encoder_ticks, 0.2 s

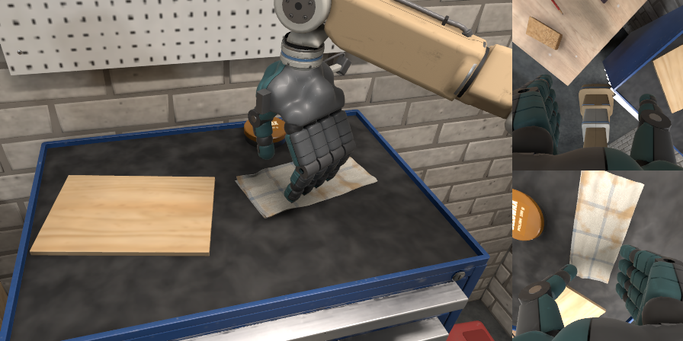R joints 15 56 91 56 -103 -157, 459 -536 1031, 2 -1 -100, -95 31 -2, 79, tips 0 -54 180, 43 51 184, 14 51 184, -14 51 184, -43 51 184. L joints 73 -7 41 10 -108 117, 656 -25 1133, 0 0 -100, 0 -100 0, 156, tips 0 97 180, 43 -93 183, 14 -93 183, -14 -93 183, -43 -93 183. Torso joints 674. Camera 230 3 1456, 38 -70 -61, -87 -50 4
2214,2689,3080,2688,876,261,79,0,-54,180,43,51,184,14,51,184,-14,51,184,-43,51,184,2884,1968,2511,2157,816,3377,156,0,97,180,43,-93,183,14,-93,183,-14,-93,183,-43,-93,183,674

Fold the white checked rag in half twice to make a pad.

2212,2692,3081,2690,878,261,80,0,-55,180,43,52,184,14,52,184,-14,52,184,-43,52,184,2884,1967,2512,2156,816,3377,156,0,97,180,43,-93,183,14,-93,183,-14,-93,183,-43,-93,183,674
